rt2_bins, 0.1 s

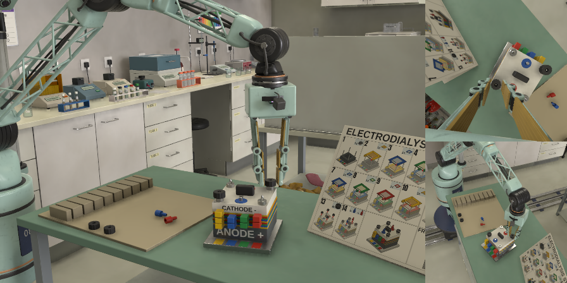R 952 -198 997, 0 0 -100, -98 -21 0, 35. Base. Camera 1005 -1465 1397, -15 96 -23, 99 15 -3

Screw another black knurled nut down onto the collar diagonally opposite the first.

0 128 128 128 128 128 158 204 128 128 128
